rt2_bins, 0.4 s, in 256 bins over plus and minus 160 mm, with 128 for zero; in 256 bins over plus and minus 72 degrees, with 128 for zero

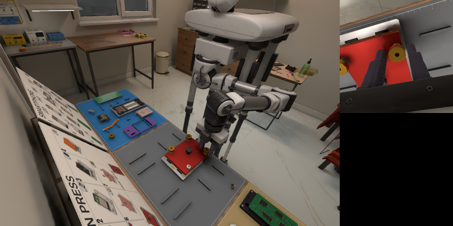R 526 258 61, -1 1 -100, 5 100 0, 33. Base. Camera 940 442 556, -57 -55 -61, -73 68 7

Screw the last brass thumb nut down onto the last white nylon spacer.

0 155 88 140 128 128 170 164 128 128 128
